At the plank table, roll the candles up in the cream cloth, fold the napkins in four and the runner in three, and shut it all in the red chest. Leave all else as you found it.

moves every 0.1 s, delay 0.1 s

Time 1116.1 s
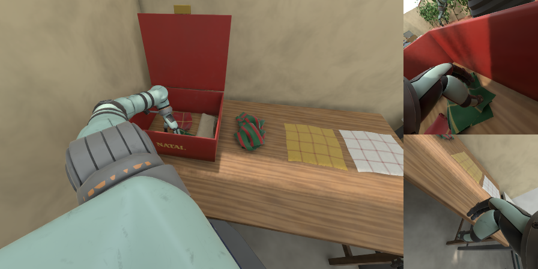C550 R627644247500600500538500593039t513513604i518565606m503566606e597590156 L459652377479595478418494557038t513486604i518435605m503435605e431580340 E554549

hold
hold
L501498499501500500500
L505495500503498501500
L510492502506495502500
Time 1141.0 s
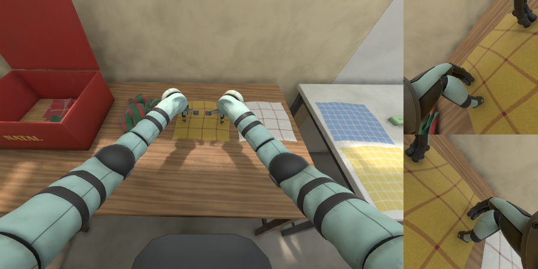C552 R525639385500600500506500600039t513513604i518565605m503566605e555593294 L482639388500600501494501400039t513486604i518435605m504435605e447588298 E500546

R500503499
Rt500505500i500496500m500496500 Lt500496500i500504500m500505500
Rm500496500 Lt500496500i500504500
R501503500i500497500m500496500 Li500504500m500504500
Rt501505500i500497500m500496500 Lt500495500i500504500m500504500
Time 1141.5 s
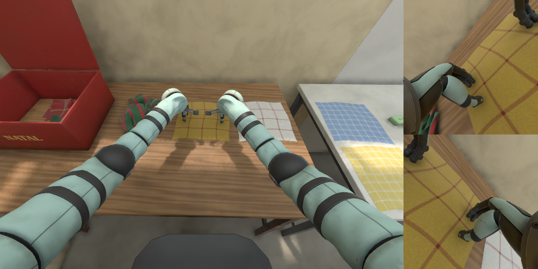C552 R525639385500600500506500600031t512515605i518559605m503559605e555592294 L482639388500600501494501400030t512485604i518441605m504442605e447588298 E500546

Ri500497501m500496501 Li500504500m500504500
Rt500506500i500497501m500496501 Li500504500m500504500
Rt500506500i500496500m500495500 Lt501494500i500505500m500505500
Rt500506500i500494500m500495500 Li500505500
Rt500506500i500494500m500495500 Lt501494500i500505500m500505500
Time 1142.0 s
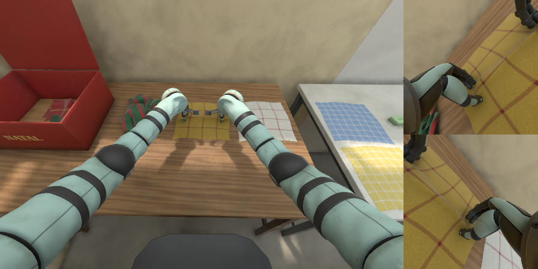C552 R525639385500600500506500600021t512520605i518555605m503553605e555592294 L482639388500600500494500400023t512483605i518446605m504448605e447588298 E500546

Rt500506500i500495500m500495500 Lt500493500i500505500m500505500
Rt500506500i500494500m500495500 Lt500493500i500506500m500505500
Rt500507500i500494500m500495500 Lt500498500i500506500m500505500
Rt500508500i500494500m500495500 Li500507499m500505500
Rt500508499i500494499m500494500 Li500507499m500505500
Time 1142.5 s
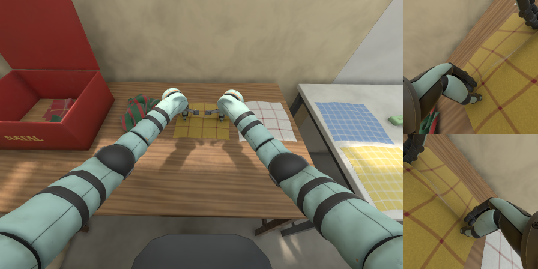C552 R525639385500600500506500600008t512525605i518546606m504546606e555592295 L482639388500600500494501400013t512480605i518453606m504455605e447588298 E500546

Rt500504499i500494499m500494500 Li500506499m500505500
Ri500495499m500494500 Li499505499m500505500
R501503500t501513496i499495498m500497498 Li499504499
Rt502524491i498489495m501495496 Lt501490498m500501499
Rt504533485i498484491m501492494 Lt502479494i499509496m500503497
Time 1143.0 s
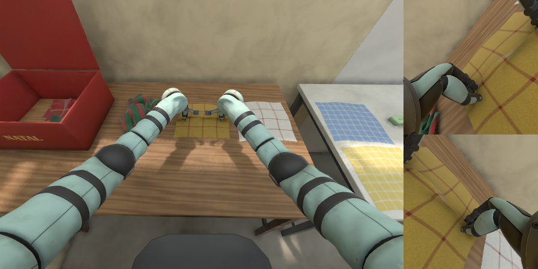C552 R525639385500600500506500600000t512528605i518539604m503540605e555592294 L482639388500600500494500400007t512481605i518460605m504462605e448588298 E500546

Rt504531486 L499503499t503470489i498515492m501507495
Lt503471489i498516492
Rm501493496 L499503499t502476490
R501503499 Lt502476490i498515492m501506497
L499504499t502475489i498516491m502507497
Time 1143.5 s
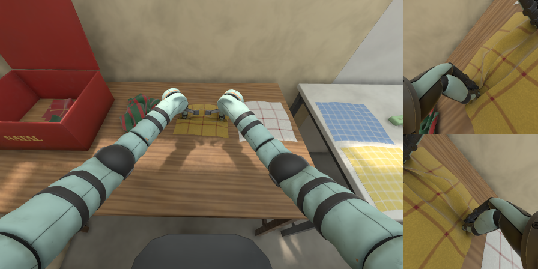C552 R525639385500600500506500600000t513531605i517541605m502538604e555593294 L482639387500600501494501400000t513471603i517462604m503464603e447588298 E500546

hold
hold
hold
hold
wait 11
R501501499 L499501499
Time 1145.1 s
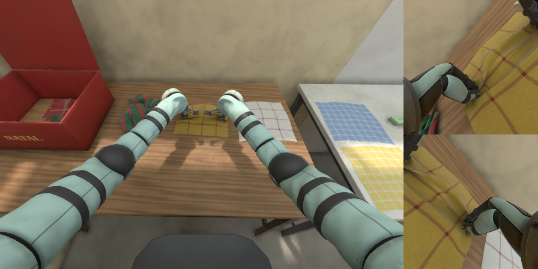C552 R525639385500600500506500600000t513531605i517541605m502538604e555593294 L482639388500600501494501400000t513471603i517461604m503464604e447588298 E500546

R501498499 L499498499
R501495500 L499495499t502475489
R501492499 L499493498
R500490497 L500491497
R500491497 L500491497
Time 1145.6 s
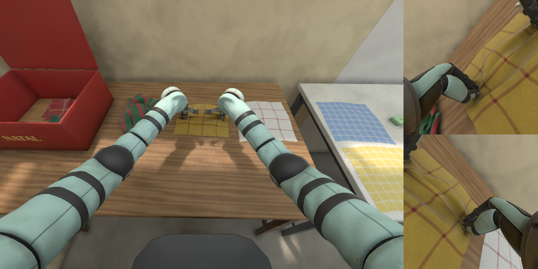C553 R525637383500600500506500600000t513532604i517541605m502538603e556593292 L482637386500600500494500400000t514471603i517461604m503464604e446589296 E500546

R501492498 L499492498
R501493499 L499492499
R500495499
hold
hold
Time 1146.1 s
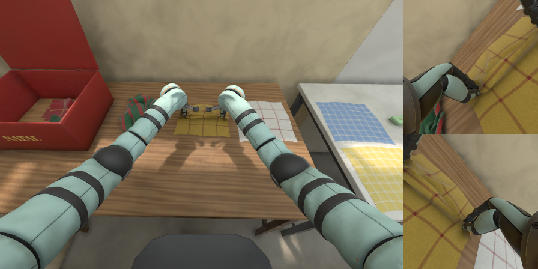C553 R525634384500600500506500600000t513532604i517541605m502538603e556593293 L482635387500600500494500400000t514471603i517461604m503464604e446588297 E500546

hold
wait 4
R501489499 L500488498
R501478499 L500477498
R500471498501501500500 L499470498500501500500
R500466498e507489508 L499466498
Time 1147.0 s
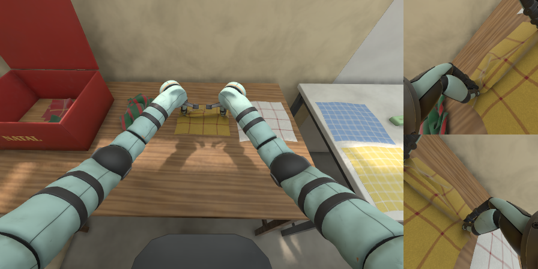C553 R525629384500600500506500600000t513532604i517541605m502538603e556592293 L482628386500600500494500400000t514470603i517461605m503464604e445588297 E500546

R500464499e513483512 L500464499
R501464499e509483512 L500463499
R501465497 L499464497e494486508
R501466494 L499466493e491487507
R500473484e505499501 L498475481499500500500e492502499
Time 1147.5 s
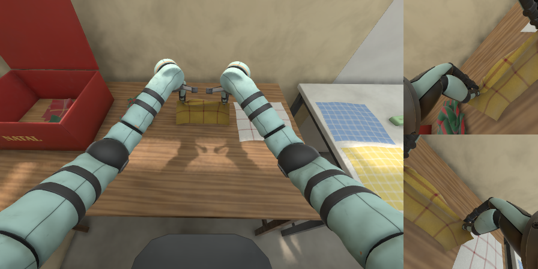C553 R525610383500600501507499600000t513532604i517541605m502538603e560586297 L481609386500600501493501400000t514470603i517461604m503464604e442583300 E500546

R499483473e511508496 L497484471499499500500e492515492
R499491467499499500500e509514491 L498491466
R499495465 L498496464i497518490
R498497465499499499500 L498498463499499500500
R498498465i498482491e506516487 L497498463e494518486
